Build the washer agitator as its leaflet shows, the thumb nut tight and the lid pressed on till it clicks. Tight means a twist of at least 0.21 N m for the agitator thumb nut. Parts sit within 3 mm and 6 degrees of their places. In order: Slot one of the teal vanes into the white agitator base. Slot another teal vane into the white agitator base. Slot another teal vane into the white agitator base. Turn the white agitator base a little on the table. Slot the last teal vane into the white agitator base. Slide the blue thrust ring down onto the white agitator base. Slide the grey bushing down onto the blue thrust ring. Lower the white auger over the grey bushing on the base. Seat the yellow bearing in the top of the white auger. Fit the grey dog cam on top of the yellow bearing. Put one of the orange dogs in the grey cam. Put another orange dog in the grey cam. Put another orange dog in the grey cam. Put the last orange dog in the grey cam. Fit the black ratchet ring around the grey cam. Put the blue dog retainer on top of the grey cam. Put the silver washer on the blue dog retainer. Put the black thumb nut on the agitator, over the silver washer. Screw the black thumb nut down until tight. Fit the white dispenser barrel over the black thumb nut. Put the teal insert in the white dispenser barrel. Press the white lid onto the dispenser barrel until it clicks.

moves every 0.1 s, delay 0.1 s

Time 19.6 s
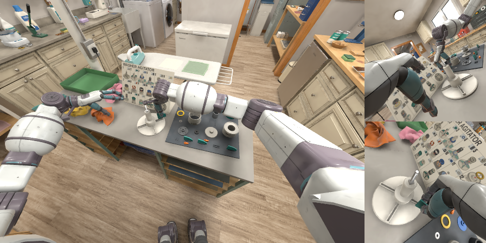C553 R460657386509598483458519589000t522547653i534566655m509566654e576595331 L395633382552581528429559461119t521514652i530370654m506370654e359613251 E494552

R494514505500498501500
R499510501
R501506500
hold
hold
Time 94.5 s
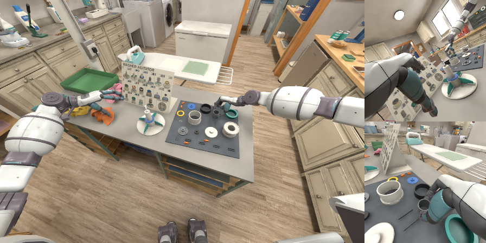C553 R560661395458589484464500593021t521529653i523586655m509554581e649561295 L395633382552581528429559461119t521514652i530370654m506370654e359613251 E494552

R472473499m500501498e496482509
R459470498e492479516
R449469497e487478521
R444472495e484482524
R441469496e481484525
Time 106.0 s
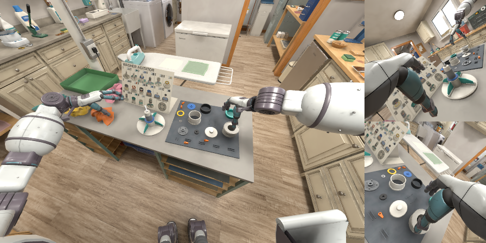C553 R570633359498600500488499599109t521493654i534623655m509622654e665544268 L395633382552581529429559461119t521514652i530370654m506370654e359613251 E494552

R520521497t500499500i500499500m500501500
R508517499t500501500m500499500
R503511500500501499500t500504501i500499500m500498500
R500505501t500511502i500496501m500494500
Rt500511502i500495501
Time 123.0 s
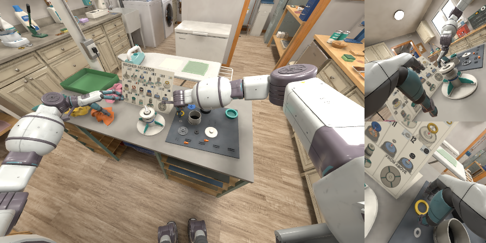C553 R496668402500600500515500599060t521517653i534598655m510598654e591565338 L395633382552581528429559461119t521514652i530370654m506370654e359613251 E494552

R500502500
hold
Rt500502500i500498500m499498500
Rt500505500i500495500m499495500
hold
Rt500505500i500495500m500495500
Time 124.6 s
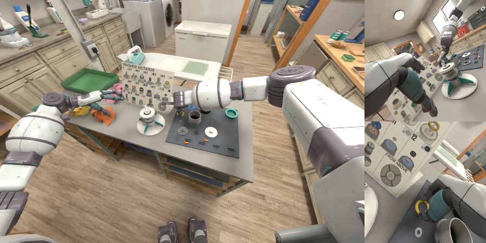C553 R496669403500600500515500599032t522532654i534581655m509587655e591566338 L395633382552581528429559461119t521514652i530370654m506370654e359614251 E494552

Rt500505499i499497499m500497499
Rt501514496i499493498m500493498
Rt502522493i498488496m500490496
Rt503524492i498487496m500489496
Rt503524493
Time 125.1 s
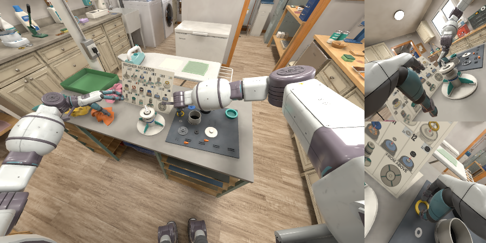C553 R496669403500600500515500599031t520532653i534581655m509586654e591566338 L395633382552581528429559461119t521514652i530370654m506370654e359614251 E494552

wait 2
R500498500
R499493499
R495482498
R490472496500499500500e500485504
R480464491500497500500e495480506
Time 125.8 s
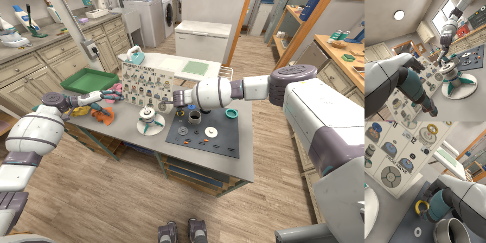C553 R495664402500600500515500599031t520532653i534581655m509586654e591562338 L395633382552581528429559461119t521514652i530370654m506370654e359614251 E494552

R470460485499495500500e489479507
R461455482500494500500e482478509
R456455480500494500500e477478510
R453457479499494499500e473480510
R451456480499493499500e470479509
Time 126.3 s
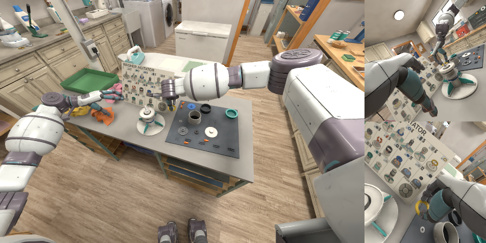C553 R476642393500600501506499600031t520532653i534581655m509586654e582551343 L395633382552581528429559461119t521514652i530370654m506370654e359613251 E494552

R450458478499492500500e468479508
R451462477500493500500e467481507
R454467480500493500500e467484506
R458475482500494500500e469488505
R469488487499496500500e476495503
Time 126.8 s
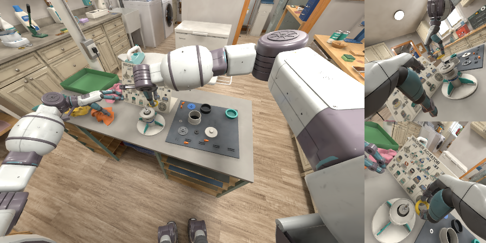C553 R451622383500600500493500600031t520532653i534581655m509586654e565542347 L395633382552581528429559461119t521514652i530370654m506370654e359614251 E494552

R480500491500497500500e484501501
R491506496
R498508499
R500506500
R500502500
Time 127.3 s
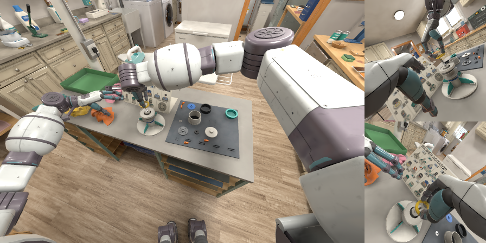C553 R444622379500600500489500599031t520532653i534581655m509586654e560543347 L395633382552581528429559461119t521514652i530370654m506370654e359613251 E494552

hold
hold
hold
hold
R500503503499500501500
R499506505
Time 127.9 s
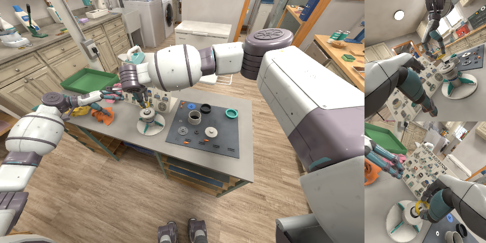C553 R443623380500600500489500599031t520532653i534581655m509586654e561544347 L395633382552581528429559461119t521514652i530370654m506370654e359613251 E494552

R500512504
R499517501
R500523500e498512500
R500525500e497512500
R500521500e498510499
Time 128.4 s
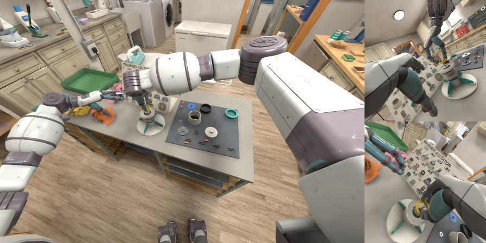C553 R443632380500600499489500599031t520532653i534581655m509586654e560549347 L395633382552581528429559461119t521514652i530370654m506370654e359613251 E494552

R500515500e499508499
R500510500
R501510500
R500507500
R500505500
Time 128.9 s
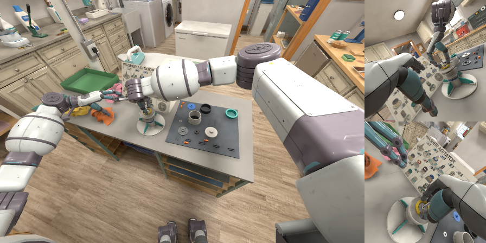C553 R443638381499600500489500599031t520532653i534581655m509586654e559553346 L395633382552581528429559461119t521514652i530370654m506370654e359613251 E494552

hold
R500501500
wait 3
Rt503521494i498490497m500491497
Rt502507498i499501499m500499499
Rt502491500i500512500m500509500
Rt501485500i500517500m500512500
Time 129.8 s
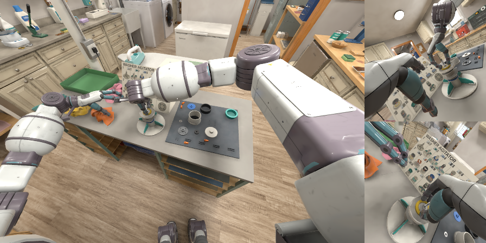C553 R443639380499600500489500599033t521533653i534584654m509588654e559553346 L395633382552581528429559461119t521514652i530370654m506370654e359613251 E494552

Rt501483500i500515500m500511500
Rt500491500m500505500
Ri500502500
hold
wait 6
R500496500
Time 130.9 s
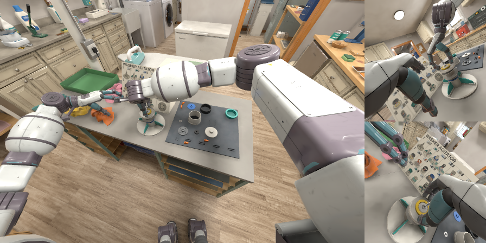C553 R443639380499600500489500599061t521517653i534598655m509599654e559553346 L395633382552581528429559461119t521514652i530370654m506370654e359613251 E494552

R500490500
R500480500e503487501
R500470500e504481501
R500467500e504480501
R500475500500500500500e503486501
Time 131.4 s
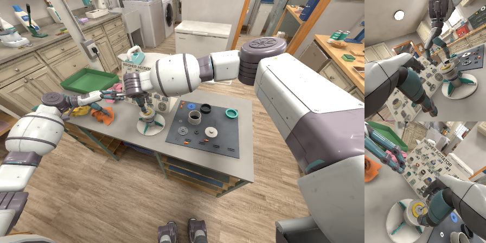C553 R443628381499600500489500599061t521517653i534598655m509599654e560547347 L395633382552581529429559461119t521514652i530370654m506370654e359613251 E494552

R500487500e501492501
R500494500
hold
hold
hold
Rt500499500i499501500m500499500
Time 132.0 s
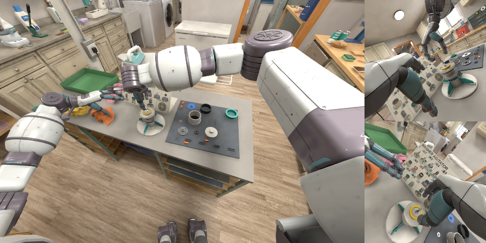C553 R443624380499600500489500599061t521517653i534598655m509599654e561544347 L395633382552581528429559461119t521514652i530370654m506370654e359613251 E494552

Rt500493501i497509501m499488496
Rt500482501i494520501m498465475
Rt500476500i492522500m499459451
Rt501481499i493517498m500473452
Rt500485498i493512497m501489469
Rt500492498i496507498m501499486
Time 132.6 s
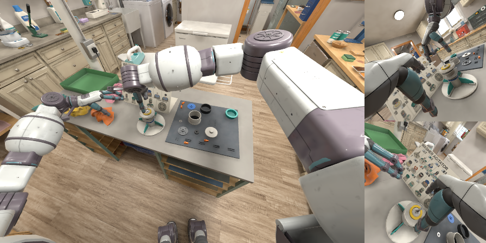C553 R443624380499600500489500599077t522493653i525624655m508556604e561544347 L395633382552581528429559461119t521514652i530370654m506370654e359613251 E494552

Rm501499493
Rm500500495
hold
Rm500500499
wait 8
Rt500504501i500499500
R503501499t500501500i500502499
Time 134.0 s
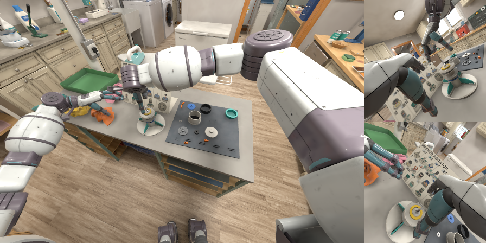C553 R443624380499600500489500599084t521486652i522627654m508554593e561544347 L395633382552581528429559461119t521514652i530370654m506370654e359613251 E494552

R507503498t500502501i500501500
R513505496
R519506494t500504501i499500500
R525508493i500498501
R529509492t500504501i500496501e526501496
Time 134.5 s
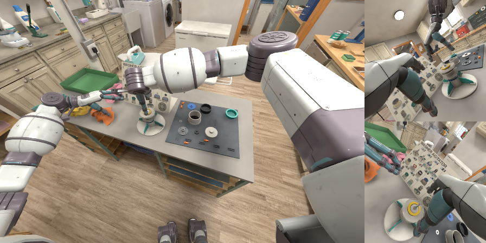C553 R450626378499600500489500599079t521490653i521626654m508554593e569546346 L395633382552581528429559461119t521514652i530370654m506370654e359613251 E494552

R530510491e527500496
R530509491500501500500t500507502i500493502m500500498e527501495
R530511490t500503500i500498500m500500499e527504494
R529509491t500503499i500497499m500500501e526503493
R530510491t500500499i500500499m500500501e526503493
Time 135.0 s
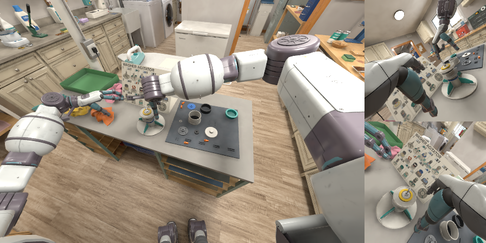C553 R465631374499600500490499600069t522497654i522618656m508554592e583547343 L395633382552581529429559461119t521514652i530370654m506370654e359613251 E494552

R530510491t500502499i500499498e526503492
R530510491t500504500i500498499
R529509491500500499500t500504500i500496500
R530511490t500505500i500494500
R529510491t500505500i500494500e525502490
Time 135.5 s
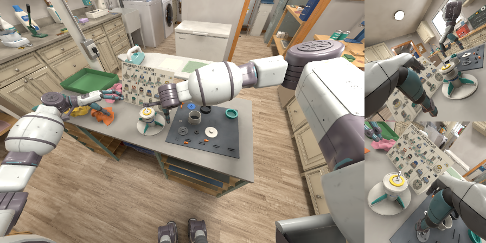C553 R481636369500600501490499600064t522500653i522615655m508554593e598549338 L395633382552581528429559461119t521514652i530370654m506370654e359613251 E494552

R529510491499501500500i500495500e525500489
R529511491t500504500i500494500e525502488
R527515492t500504500i500495500e522506488
R523521493500500499500t500504500i500495500e517510490
R516524495t500504500e510512493
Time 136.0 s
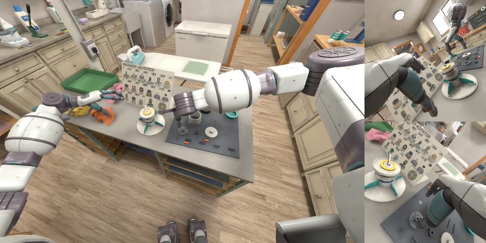C553 R496643364500600500491500600053t522507653i522606654m508554593e610551332 L395633382552581528429559461119t521514652i530370654m506370654e359613251 E494552

R509523498t500502500i500497500e505512496
R504518499t500506500i500493500m500500498e501510498
R501512500t500501500i500501500m500499500e499507499
Rt500501500i500502500m500500501e499502500
Rm500500501
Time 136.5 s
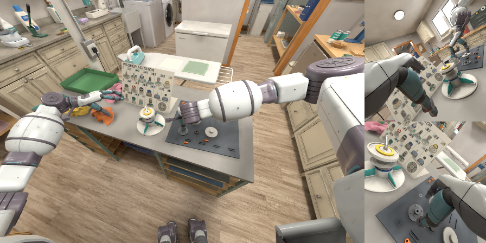C553 R500652363500600500491500600046t522512653i522602655m508554592e611556331 L395633382552581528429559461119t521514652i530370654m506370654e359613251 E494552

R500501499
hold
hold
hold
R500505500
R500512500
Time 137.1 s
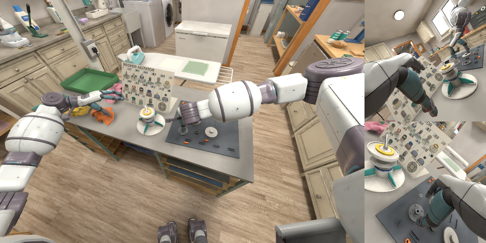C553 R500652363500600500491500600047t522511653i522604655m508554593e611556331 L395633382552581528429559461119t521514652i530370654m506370654e359613251 E494552

R501521500
R501527500e496514500
R501527500e495513500
R500524500e496513499
R500517500e497510499
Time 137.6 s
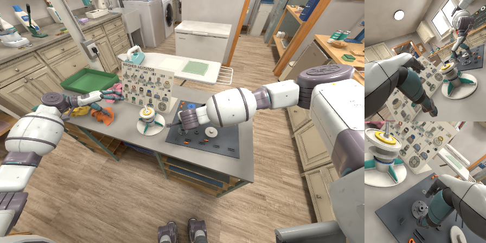C553 R500664363500600500491500600047t522511653i522604655m508554593e609563330 L395633382552581528429559461119t521514652i530370654m506370654e359613251 E494552

R500512499
hold
hold
Rt500502500i500498500
Rt500505500i500495500
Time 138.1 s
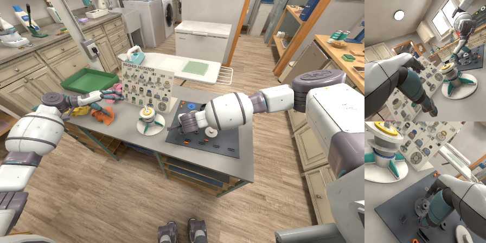C553 R500668363500600500491500600047t522512653i522603655m508554593e608565330 L395633382552581528429559461119t521514652i530370654m506370654e359613251 E494552

hold
Rt500505500i500495500
Rt500504500i500495500
Rt500504500i500495500
Rt500504500i500495500
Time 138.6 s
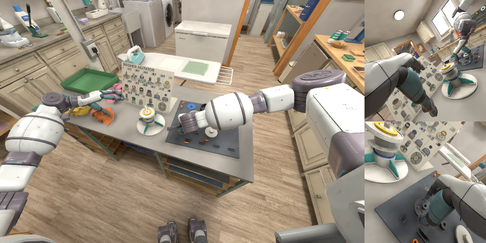C553 R500668363500600500491500600036t522518653i522595655m508554593e608565330 L395633382552581528429559461119t521514652i530370654m506370654e359613251 E494552

Rt500504500i500495500
Rt499504500i500495500
Rt499504500i500495500
Rt500504500i501495500
Rt500504500i500495500
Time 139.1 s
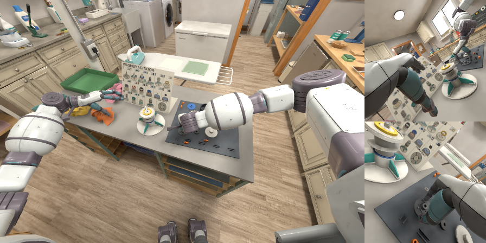C553 R500668363500600500491500600027t521524653i522588655m509554593e608565330 L395633382552581528429559461119t521514652i530370654m506370654e359613251 E494552

Rt500505500i500495500
Rt500501500i500499500
R500501500t501505499i501495499m500500498
Rm500500497
Rm500500496
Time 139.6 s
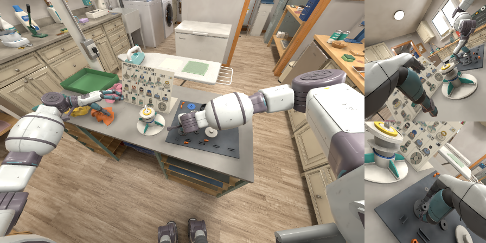C553 R500668363500600500491500600021t522529653i523585654m509554591e608565331 L395633382552581528429559461119t521514652i530370654m506370654e359613251 E494552

hold
Rm500500498
R500501500t500505499i500496499
Rt500506499i500495499m500500498
Rt500506499i500495499m500500498
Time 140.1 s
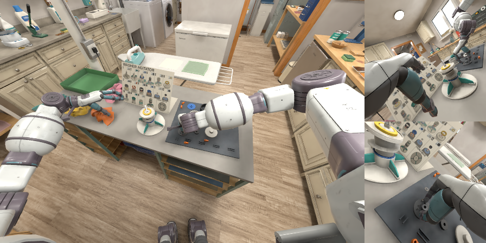C553 R500668363500600500491500600015t522532652i523580653m509554588e608565331 L395633382552581528429559461119t521514652i530370654m506370654e359613251 E494552

R500497500t500506499i500495499m500500497
R499492500t501506499i501494499m500500497
R494483503500497500500t501506499i501495499
R487473505500494500500m500501497e497481506
R476464509500488500500t500504499i500496499m500500497e491473510
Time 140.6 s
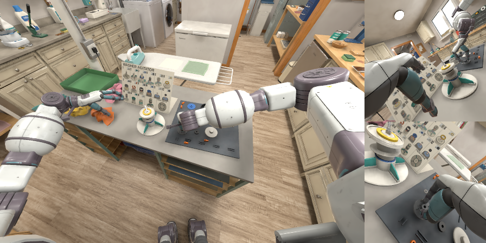C553 R497661364500600500487500599010t522536652i524577653m509555584e608561331 L395633382552581528429559461119t521514652i530370654m506370654e359613251 E494552

R466459512500483500500t500503500i500497500m500500496e486468512
R458455514500479500500t500504499i500496499m500501497e482465513
R454453514500477500500t501506499i501494499e478463513
R452454513499475500500t500509498i501491498m500501499e475462512
R450454513499473501500t499495502i499507502m500499513e473461511
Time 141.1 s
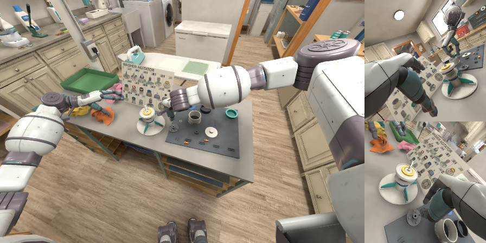C553 R476639371501600500451500587001t522542651i525571652m509556579e598543338 L395633382552581528429559461119t521514652i530370654m506370654e359613251 E494552

R448456513500472501500t499497502i499506502e469461511
R457466511500478501500t499498502i499503502
R477482507500489501500t500503501i500498501
Rt500505501i500497501
Rt500505500i500496500m500500501
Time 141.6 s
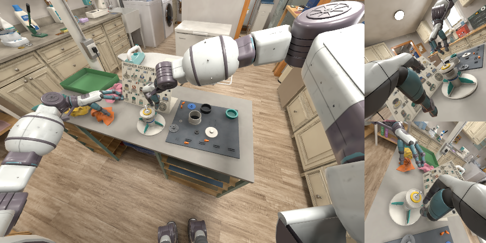C553 R459624375501600500427500569003t521541653i524575655m509555592e587530342 L395633382552581528429559461119t521514652i530370654m506370654e359613251 E494552

Rt500505500i501495500
Rt500505500i501494500
Rt500505500i501495500
Rt500505500i501494500
R502501500500501500500t500502499i500497499
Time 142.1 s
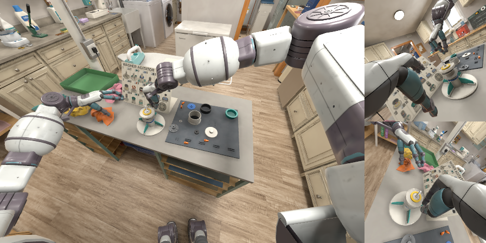C553 R459625375500600500427500569000t522548654i525567655m509555593e587531342 L395633382552581528429559461119t521514652i530370654m506370654e359613251 E494552

R505502499t500502499i500497499
R507504498500502500500t500500499i500500499
R508506498500503500500t500499500i500502500
R508507497500504500500t500495500i499506500 L500500500
R509507498500504500500t500497500i499504500
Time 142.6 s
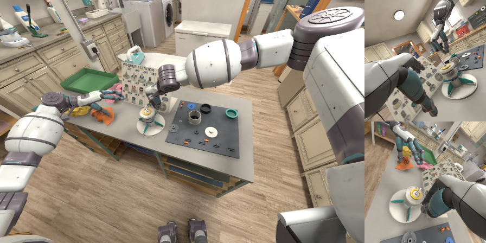C553 R463627374500600500431500572000t521547653i525568655m509555593e590533341 L395633382552581528429559461119t521514652i530370654m506370654e359613251 E494552

R509507498500504500500t500495500i499506500
R509507497500504500500t500498500i500502500
R509507497500504500500t500495500i499505500
R510506498500504500500t500498500i500502500
R510507498500503500500t500495500i499505500e505502498
